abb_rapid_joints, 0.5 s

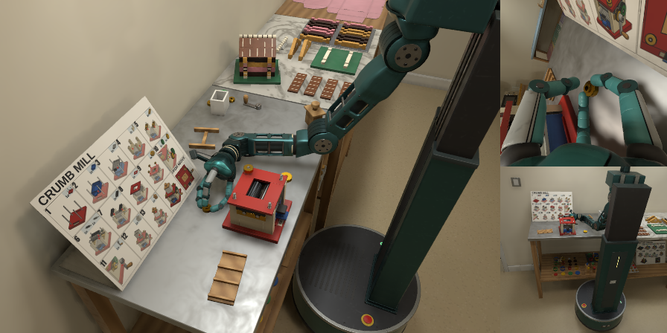R joints -18 22 65 105 -74 83, 477 368 882, -1 90 -44, 1 -44 -90, 23, tips 0 -16 149, 19 11 152, -19 11 152. Torso joints 637. Base. Camera 89 965 1700, 28 -67 -69, -92 -39 0
MoveAbsJ [-17.9,22.2,64.9,105.4,-74.2,82.8], vmax, fine, tool0;
g_MoveTo 22.9;
Set_thumb [0.0,-15.9,149.1];
Set_index [18.8,10.9,152.0];
Set_middle [-18.7,10.8,152.1];
Set_torso [636.6];
Set_base [0.0,0.0,0.0];

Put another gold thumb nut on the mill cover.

MoveAbsJ [-17.9,21.7,69.2,104.3,-73.3,86.6], vmax, fine, tool0;
g_MoveTo 7.9;
Set_thumb [0.0,-15.7,149.0];
Set_index [8.5,5.2,147.3];
Set_middle [-8.4,5.2,147.5];
